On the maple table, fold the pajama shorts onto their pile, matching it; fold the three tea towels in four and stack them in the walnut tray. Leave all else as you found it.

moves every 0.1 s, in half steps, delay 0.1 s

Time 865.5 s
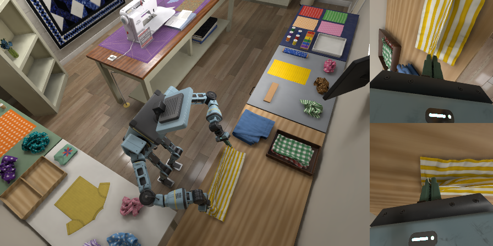C555 R510880332526596492515504599003e418826335 L563879449557568455433571522002e527846551

hold
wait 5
R498506500498498500500 L498506500
R496514499498496502500 L496514503
R491524497501496504500 L492524503
R489530496501496504500 L490528504e495506505
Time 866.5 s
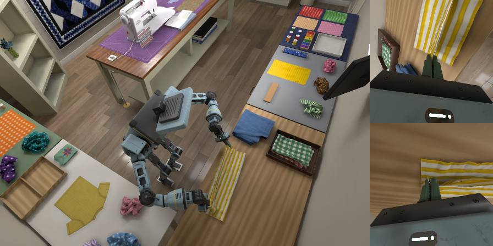C555 R510882332526596492514505599003e418826335 L563880449557569455433571522002e527847551

R487534496501496504500 L490530504e495506505
R489534496501496506500 L491530506
R491528495499496504500 L493526505
R493518497498498502500 L497516505
R495508497 L498508502
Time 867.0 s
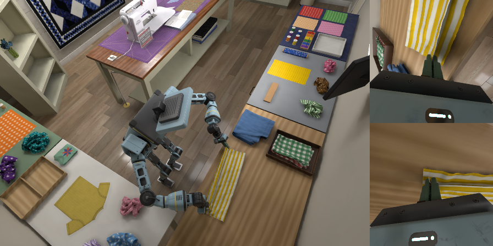C555 R507890331522597493509505599003e417829336 L560888450557568455433571522002e525849552

hold
hold
hold
R494500501
R488500502
R480500503
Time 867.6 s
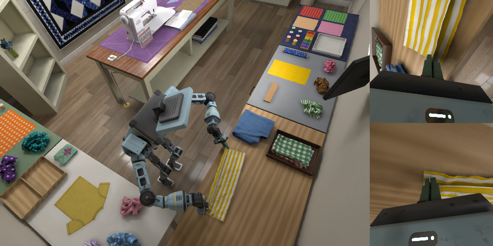C555 R506891332522597493509505599003e416830335 L560889450557569455433571522002e525850552

R477500506
R479500505
R484500503
R492500499
hold
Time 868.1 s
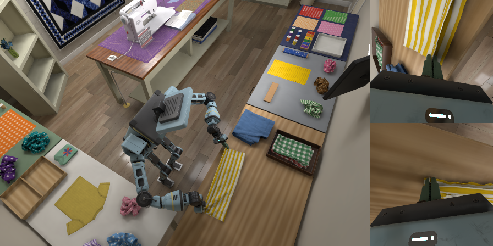C555 R501891333522597493509505599003e412829334 L560889450557568455433571522002e525850552

hold
R498500498500500500510 L502498502500498500510
R497500496500500500513 L502496502500498500517
R498498498 L500492500
R498498498500500500506 L498494500500502500507
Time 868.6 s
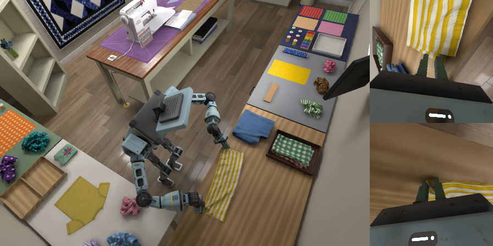C555 R501891333522597494509504599016e412829334 L560888450558568455433571521019e525849552

R495498497 L500492500
R493498497 L498494500500500500500
R491498497 L498494500
R488498500500500500503 L496498503
R484496503 L493500507
